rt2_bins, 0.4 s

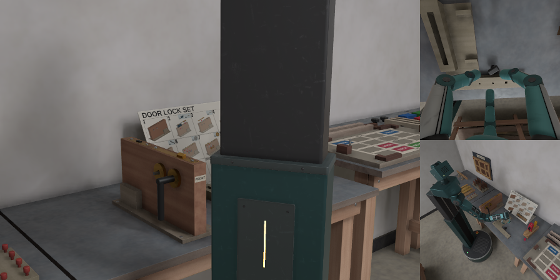R 488 160 136, 4 4 -100, 43 -90 -2, 42, tips 0 -29 152, 26 15 152, -25 15 152. Base. Camera -1138 -239 592, 91 34 -23, 35 -94 0

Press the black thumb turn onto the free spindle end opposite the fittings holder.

0 130 113 98 122 135 140 181 128 128 128 128 128 128 128 128 128 128 128 128
